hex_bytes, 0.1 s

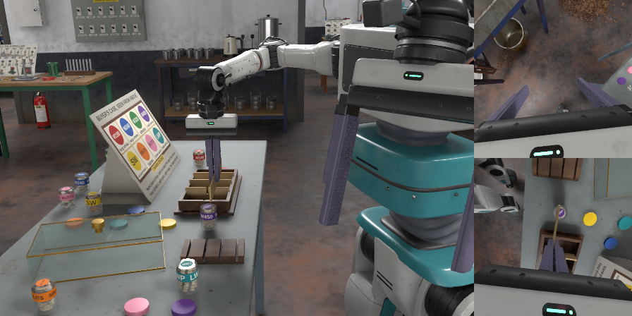R -73 430 1158, 0 100 0, -100 0 7, 3. L 145 218 411, -21 95 -21, -71 0 70, 128. Base. Camera 539, -1 31 95, 100 3 0

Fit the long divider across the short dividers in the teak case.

71C84480B80280B80DFFD800800800800800800000800800800
